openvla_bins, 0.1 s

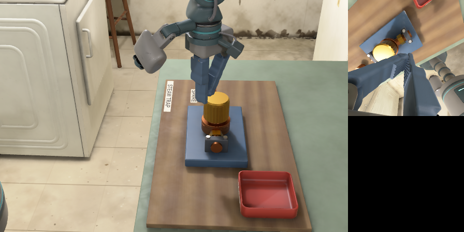R 63 -44 984, 1 82 57, -79 36 -49, 0. Base. Camera 691, -2 -82 -57

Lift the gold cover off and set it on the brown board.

130 126 134 128 128 128 113 128 128 128
